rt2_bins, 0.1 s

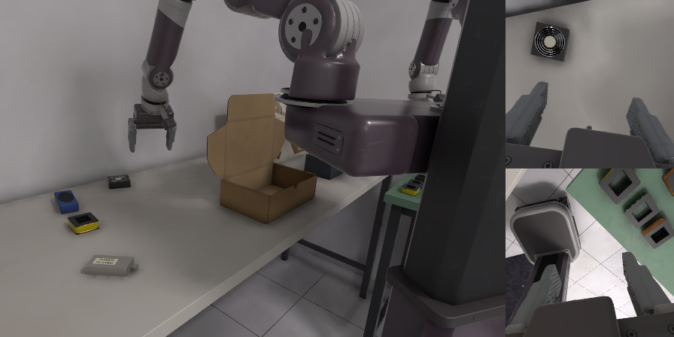R 337 -338 181, -16 0 -99, -1 -100 0, 72. L 522 433 141, 39 8 -92, 18 -98 -1, 92. Base. Camera -421 459 379, 90 -32 -30, -32 -95 7

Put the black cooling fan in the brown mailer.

0 128 128 128 128 128 128 60 128 128 128 128 128 128 6 129 130 125
